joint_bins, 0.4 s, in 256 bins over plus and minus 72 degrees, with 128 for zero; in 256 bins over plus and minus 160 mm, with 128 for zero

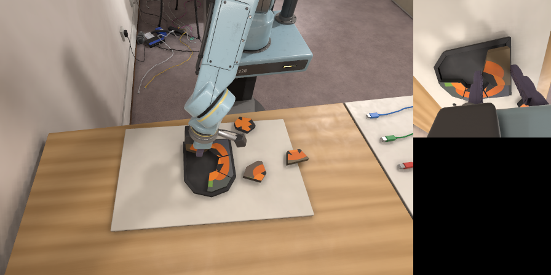R joints 20 43 -8 104 -11 34 62, 523 -246 56, 0 -14 -99, -100 6 -1, 45. Torso joints 477. Base. Camera 810 -260 575, -53 6 -84, 13 99 -1

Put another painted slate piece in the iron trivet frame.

128 128 128 128 128 127 128 126 128 128 128 128
